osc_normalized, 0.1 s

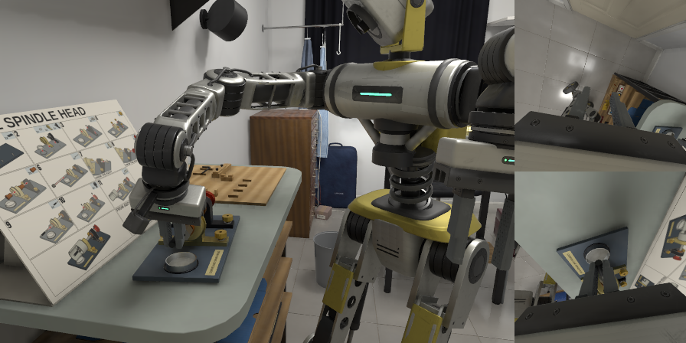R 523 -108 942, -20 -40 -89, 74 -66 13, 10. L 352 320 1030, 15 0 -99, 71 -69 11, 37. Base. Camera 765 475 1229, -57 -78 -26, -80 60 -2

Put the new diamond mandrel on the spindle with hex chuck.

[0.001, -0.004, -0.017, 0.000, 0.000, 0.000, 1.00, 0.000, 0.000, 0.000, 0.000, 0.000, 0.000, 0.32, 0.000, 0.000, 0.000]
